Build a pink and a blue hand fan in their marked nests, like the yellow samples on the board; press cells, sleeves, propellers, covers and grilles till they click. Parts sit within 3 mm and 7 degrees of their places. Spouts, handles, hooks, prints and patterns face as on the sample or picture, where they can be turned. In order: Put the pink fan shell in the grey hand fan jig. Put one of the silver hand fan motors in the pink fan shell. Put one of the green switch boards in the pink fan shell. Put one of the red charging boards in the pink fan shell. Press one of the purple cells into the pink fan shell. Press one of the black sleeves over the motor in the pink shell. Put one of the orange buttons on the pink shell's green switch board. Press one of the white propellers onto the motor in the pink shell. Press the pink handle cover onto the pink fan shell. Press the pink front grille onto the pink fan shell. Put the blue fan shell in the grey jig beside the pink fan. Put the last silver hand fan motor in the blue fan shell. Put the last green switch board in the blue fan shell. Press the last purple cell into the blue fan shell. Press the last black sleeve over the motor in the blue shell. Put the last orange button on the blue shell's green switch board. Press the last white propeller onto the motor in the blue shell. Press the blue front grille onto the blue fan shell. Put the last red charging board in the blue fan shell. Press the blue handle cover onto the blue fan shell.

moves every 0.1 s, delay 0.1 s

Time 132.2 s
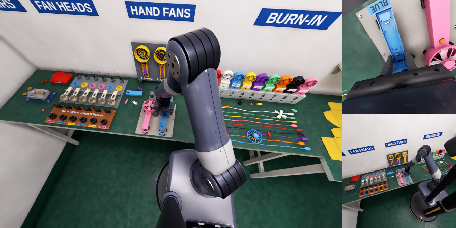C560 R489679347501600500401501514033e509546311

R501507500
hold
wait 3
R501499499500499500500
R502499499
hold
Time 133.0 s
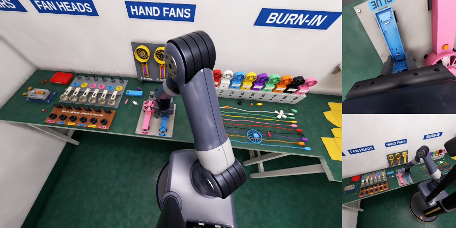C560 R489680347500600500401500512033e509547312

hold
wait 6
R501500500
R500502500
R500504500
R500504499
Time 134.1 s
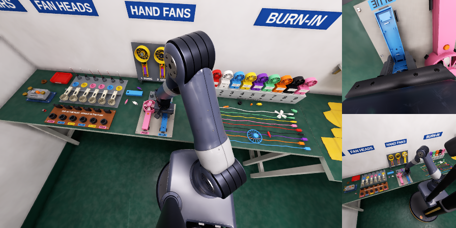C560 R489681347500600500401500512033e508548313

R501504499
R501504499
R501504499
R501504500
R501503500
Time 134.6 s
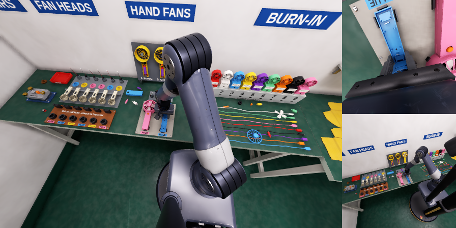C560 R489684347500600500401500512033e508550314

hold
R501501499
hold
hold
R501499500
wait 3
R501499499500500500510
R501499499500500500509
hold
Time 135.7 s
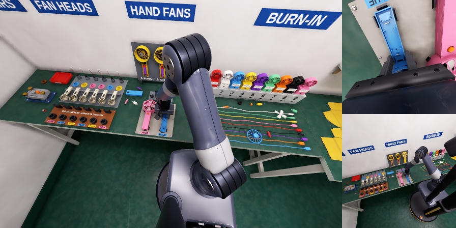C560 R489684347500600500401500512042e508550314

hold
hold
R500495499
R501489499
R501479497
R501469495500501501484
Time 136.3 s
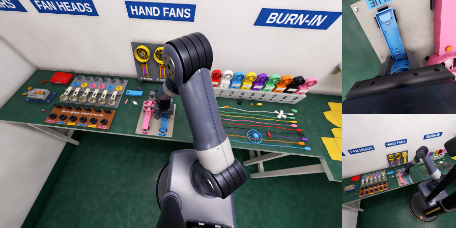C560 R489681347500600500401500512042e509547311

R499467489
R499474481500502500500
R497485480500503499500
R495494483500503500500
R492499495500504500500
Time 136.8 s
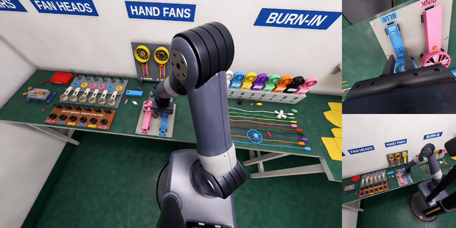C560 R487668339500600500401500515026e512538300

R490500509500504500500
R487500523500505500500
R484500535500508500500
R482500545500510500500
R480500551500511501500
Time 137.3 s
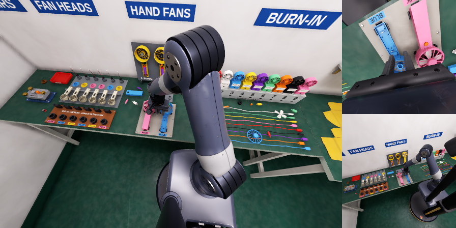C560 R480668350501600500404500527026e508545308

R479499554500511501500
R478499557500511500500
R480500553501511500500
R481500549501510500500
R485500540501508501500
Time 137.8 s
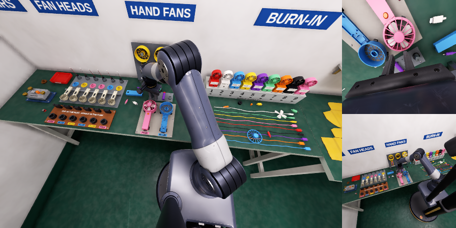C560 R468668379500600500411501546026e502562322

R488501532501507501500
R493503520
R497506509501502500500
R499506502
hold
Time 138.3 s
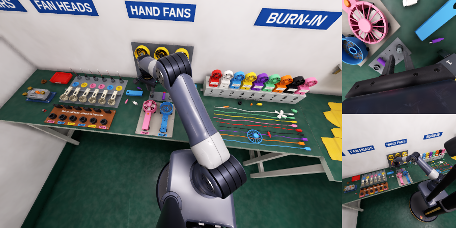C560 R464671392500600500416500554026e500571328

hold
hold
hold
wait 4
R501501499500503500500
R501504499500506500500
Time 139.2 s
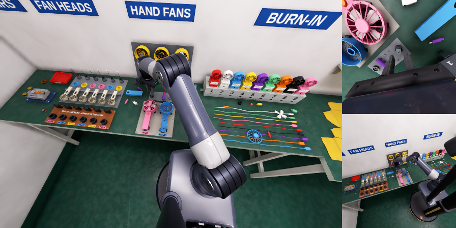C560 R463671392500600501416500554026e500571328

R500507499500509500500
R500510499500511500500
R500514499500509500500
R501516499
R501513499
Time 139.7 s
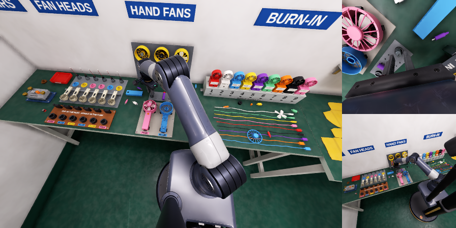C560 R463677392500600500425500566026e499575329

R501509499
R501504499
hold
hold
R501499499500500500484
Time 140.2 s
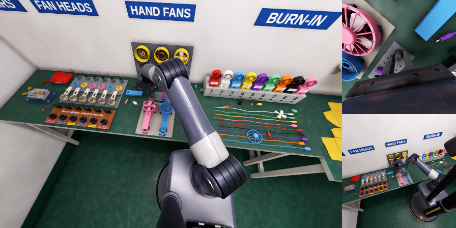C560 R463681392500600500425500566026e499577330

hold
hold
hold
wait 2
R500492499
R501484499
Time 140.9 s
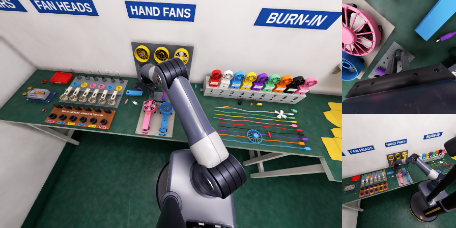C560 R463681392500600500425500566014e499576330

R502475497500499500500
R505470495500496500500
R510470489500492500500
R517475482500489500500
R523483475500487500500
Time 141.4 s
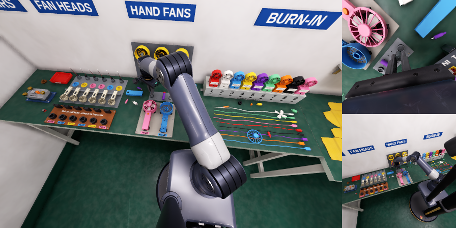C560 R466667389500600501420500560014e503564324

R529490469500484500500
R534496464500482500500
R536499461499481500500
R533504464499483500500
R528511469500485500500
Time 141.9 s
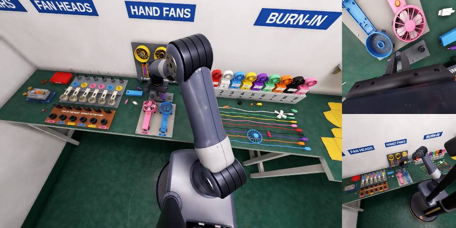C560 R483664371500600500405500532014e512548314

R521518478500487500500
R512522487500489500500
R506521493500493500500
R503514497500497500500
R501506499
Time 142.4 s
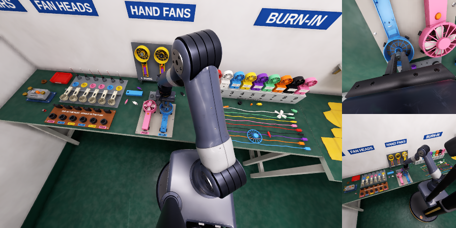C560 R491675362500600500401500513014e513549316

R501502500
R500500500500500500500
hold
hold
hold
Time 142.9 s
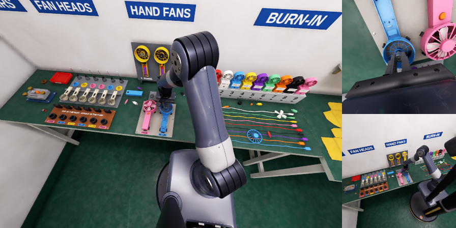C560 R490676362500600500401500512014e512550316

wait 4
R501501500
R502503500
R502504500
R501504499
R501504499
R501504499
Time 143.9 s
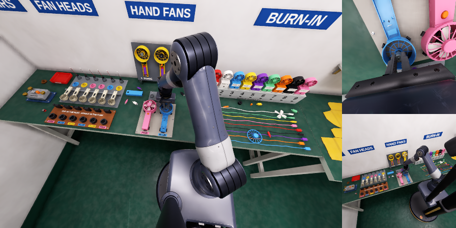C560 R491678363500600500401500512014e512551318

R501504499
R501503499
R501504499
R500504500
R500502500
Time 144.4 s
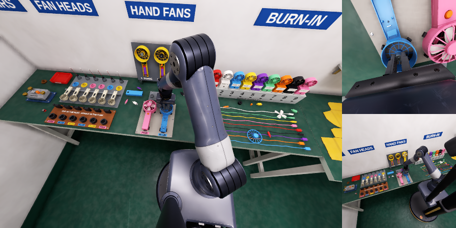C560 R491681362500600500401500512014e511553319

hold
R501500499
hold
R501500499500500500510
R501500499500500500507
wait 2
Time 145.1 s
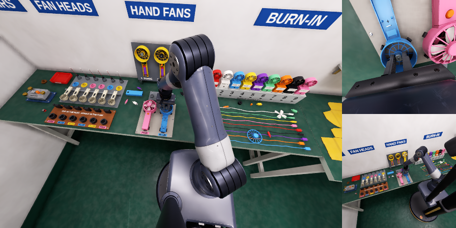C560 R491681363500600500401500512021e511553319

R501499499
R501493499
R501485500
R502479501500504500500
R505478501500510500500
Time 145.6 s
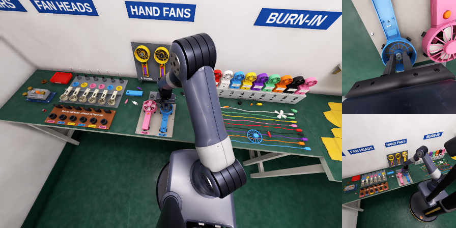C560 R491677363500600500401500513021e513550316

R508481504500518500500
R512486506500525500500
R515490508500530500500
R516494508500531500500
R517496510500532500500
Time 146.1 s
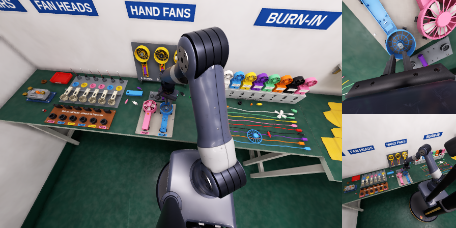C560 R497669366500600500418500558021e518546315

R518497510500532500500
R518498509500532500500
R518499510500532500500
R517499510500532500500
R518499510500532500500
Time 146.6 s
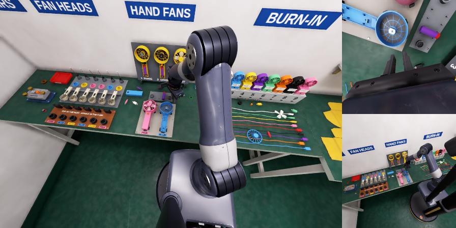C560 R506668372500600500461500592021e523547317

R518499509501532499500
R518500509501532499500
R517499510500532500500
R518499510500533500500
R518499510500533500500
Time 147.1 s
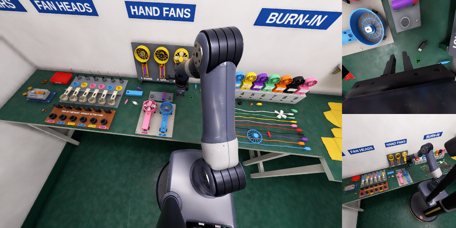C560 R515668377500600500521500598021e528549320

R517500510500532500500
R518500509500532500500
R518499509500532500500
R518500509500532500500
R517501510501533500500
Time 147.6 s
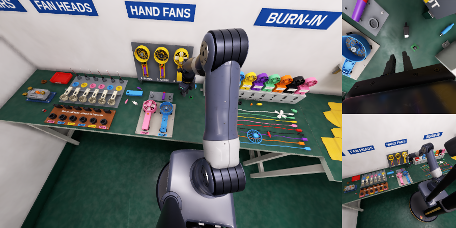C560 R524668383500600500574500568021e533551323

R517503510501532500500
R517504509500532500500
R515506508500531500500
R513509507500530500500
R510511505500526500500
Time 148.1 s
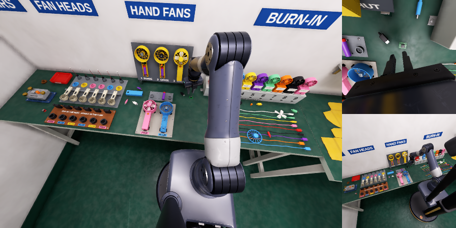C560 R533671388500600500599500514021e537555327

R507512503500522500500
R503511501501515500500
R501511499501509500500
R500507498500505500500
hold
